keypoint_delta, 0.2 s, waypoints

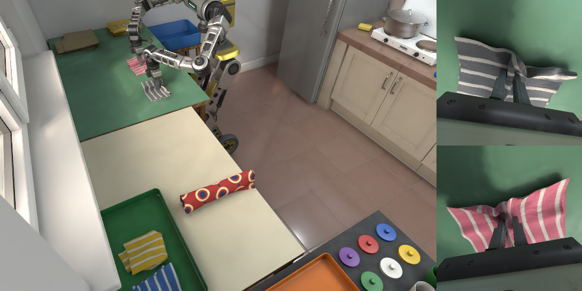R -489 904 1606, 0 100 -1, 51 0 -86, 15. L -345 904 1346, 0 100 0, 49 0 -87, 15. Base. Camera 919, 0 72 70, 100 0 0

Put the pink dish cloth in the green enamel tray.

R498500502504500493496500507 L498500502496500508504500492 B500500499
